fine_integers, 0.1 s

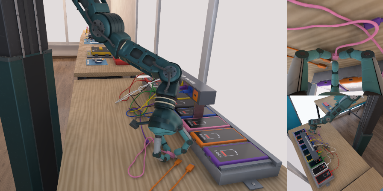R 560 -159 6, 25 4 -97, 34 93 12, 23, tips 0 -21 137, 18 10 137, -15 9 136. Base. Camera 631 -717 412, -27 89 -36, 95 30 4
55962,-15899,606,5240,28511,1215,2255,0,-2079,13692,1753,1012,13680,-1532,885,13554,0,0,0

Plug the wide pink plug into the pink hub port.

55972,-15981,731,5089,27670,1626,2291,0,-2083,13691,1709,1044,13685,-1680,997,13661,-5,0,-2
